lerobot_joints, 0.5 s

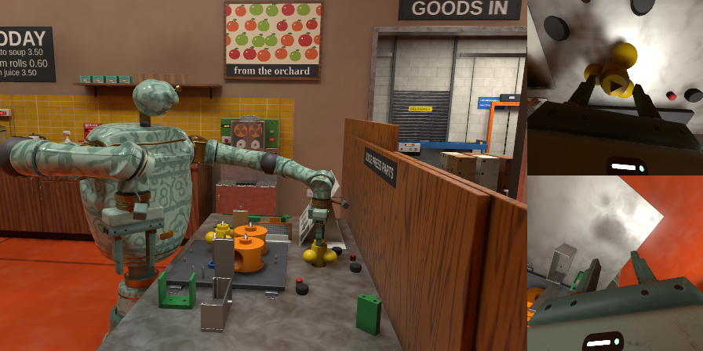R joints 113 56 -108 80 -115 109 2, 521 -404 1099, 0 -1 -100, -25 -97 1, 54. L joints 83 40 -85 62 -128 101 11, 581 340 959, 0 1 -100, 34 -94 -1, 66. Torso joints 375. Base. Camera 1160 -867 1418, -56 81 -17, 82 57 2
{"right_j1.pos": 113.2, "right_j2.pos": 56.1, "right_j3.pos": -107.6, "right_j4.pos": 80.1, "right_j5.pos": -115.3, "right_j6.pos": 108.9, "right_j7.pos": 2.1, "right_grip.pos": 49, "left_j1.pos": 83.3, "left_j2.pos": 40.0, "left_j3.pos": -84.9, "left_j4.pos": 62.5, "left_j5.pos": -128.5, "left_j6.pos": 100.9, "left_j7.pos": 10.9, "left_grip.pos": 60, "t1.pos": 374.6, "forward.pos": 0.0, "left.pos": 0.0, "turn_left.pos": 0.0}

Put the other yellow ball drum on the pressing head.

{"right_j1.pos": 113.2, "right_j2.pos": 56.1, "right_j3.pos": -107.6, "right_j4.pos": 80.1, "right_j5.pos": -115.3, "right_j6.pos": 108.9, "right_j7.pos": 2.1, "right_grip.pos": 49, "left_j1.pos": 82.3, "left_j2.pos": 39.6, "left_j3.pos": -84.7, "left_j4.pos": 61.9, "left_j5.pos": -128.5, "left_j6.pos": 99.8, "left_j7.pos": 11.3, "left_grip.pos": 24, "t1.pos": 374.7, "forward.pos": 0.0, "left.pos": 0.1, "turn_left.pos": 0.0}
